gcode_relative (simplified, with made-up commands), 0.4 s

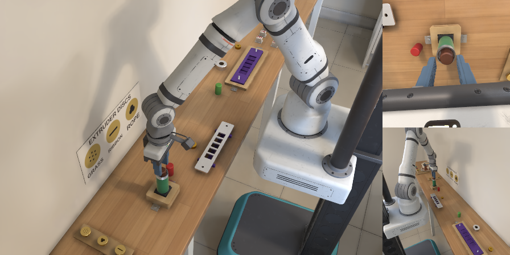R 398 375 150, 0 1 -100, 0 100 1, 34. Base. Camera 47 1035 1102, 25 -64 -73, -92 -38 2

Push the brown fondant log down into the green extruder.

G91 G1 X-0.3 Y-0.1 Z1.4 A0.0 B0.0 C0.0 S0.4
